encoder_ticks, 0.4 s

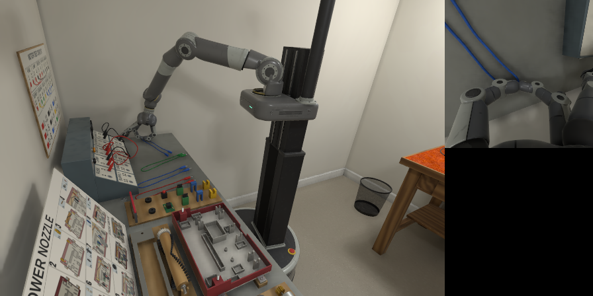R joints 22 73 -21 73 -114 -40 120, 658 -361 17, 26 2 -97, 97 -4 26, 0, tips 0 -10 159, 30 121 160, 0 7 163, -30 96 176. Torso joints 920. Base. Camera 570 1034 609, -26 -87 -43, -96 26 6
2299,2878,1811,2878,745,1596,3409,0,0,-10,159,30,121,160,0,7,163,-30,96,176,920,0,0,2048

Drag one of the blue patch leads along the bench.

2284,2895,1783,2854,730,1566,3493,20,0,-23,158,30,125,157,0,21,160,-30,125,157,920,0,0,2047
